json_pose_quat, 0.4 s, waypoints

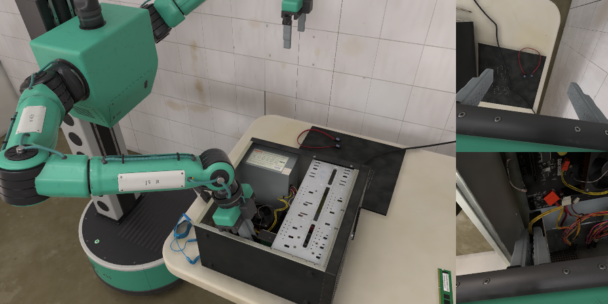R 716 -318 147, 35 1 -94, -1 100 0, 6. L 611 245 386, 0 0 -100, 0 100 0, 110. Camera 975 -825 915, -38 65 -66, 89 46 -7
{"right": {"position": [0.716, -0.318, 0.147], "rotation": [0.177, -0.007, 0.984, 0.002], "gripper": 0.006}, "left": {"position": [0.611, 0.245, 0.386], "rotation": [0.001, 0.001, -1.000, 0.000], "gripper": 0.110}}

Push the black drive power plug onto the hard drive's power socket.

{"right": {"position": [0.720, -0.318, 0.147], "gripper": 0.000}}
